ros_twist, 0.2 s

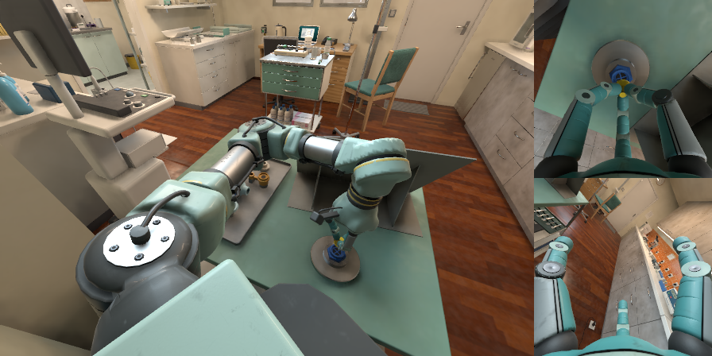R 295 -501 234, 90 43 -7, 42 -83 37, 142, tips 0 -82 147, 71 41 147, -71 41 147. L 392 151 101, 0 2 -100, -8 100 2, 6, tips 0 11 146, 10 -5 146, -10 -6 146. Base. Head 50 42. Camera 78 62 547, 48 57 -67, 77 -64 0

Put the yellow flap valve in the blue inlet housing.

right_twist: {linear: {x: 0.000, y: 0.000, z: 0.000}, angular: {x: 0.00, y: 0.00, z: 0.00}}
right_gripper: {position: 0.142}
right_thumb: {thumb_x: 0.000, thumb_y: 0.000, thumb_z: 0.000}
right_index: {index_x: 0.000, index_y: 0.000, index_z: 0.000}
right_middle: {middle_x: 0.000, middle_y: 0.000, middle_z: 0.000}
left_twist: {linear: {x: 0.000, y: 0.000, z: 0.000}, angular: {x: -0.02, y: 0.00, z: 0.00}}
left_gripper: {position: 0.000}
left_thumb: {thumb_x: 0.000, thumb_y: 0.000, thumb_z: 0.000}
left_index: {index_x: 0.000, index_y: 0.000, index_z: 0.000}
left_middle: {middle_x: 0.000, middle_y: 0.000, middle_z: 0.000}
cmd_vel: {linear: {x: 0.000, y: 0.000}, angular: {z: 0.00}}
head: {pan: 0.00, tilt: 0.00}
